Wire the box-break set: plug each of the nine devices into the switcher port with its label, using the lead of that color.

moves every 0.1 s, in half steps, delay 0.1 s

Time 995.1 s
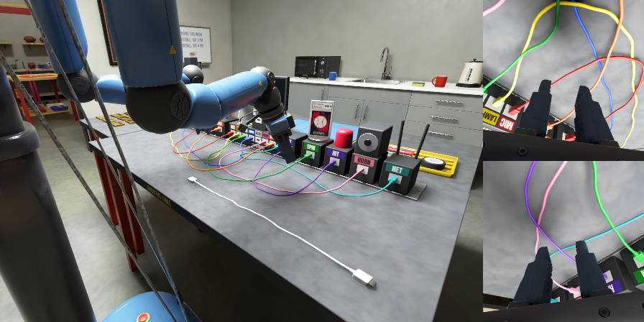C523 R535570416539592503493500600030e468517350 L462570488504592540400501508030e391517425

R519510394500534498500 L497512424500468500500
R521510394498536498500 L497512424500466500500
R523512396498536498500 L497514424500466500500
R523516396500536498500 L497518424500468500500
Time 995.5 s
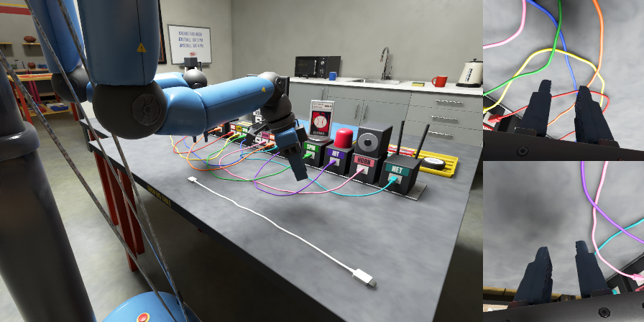C523 R539572393539592492520500598030e460516341 L462573471494591540401501483030e389517424

R523518397500536498500 L499518425500468500500
R523520397498536498500 L501520425500466500500
R523522397498536498500 L501522427498466500500
R525522399498536498500 L501522427498466500500
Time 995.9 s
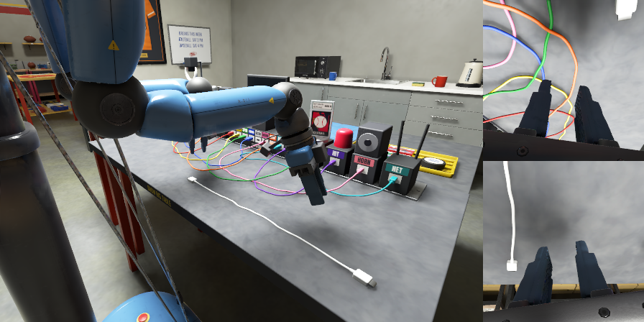C523 R544576370537591481546499589030e454515340 L461577454484591538409501459030e391517425

R527524399498536498500 L501524427500466500500
R528524401498536498500 L504524429500468500500
R525522409498532498500 L502522435500472500500
R521518424498528498500 L502516447500476500500
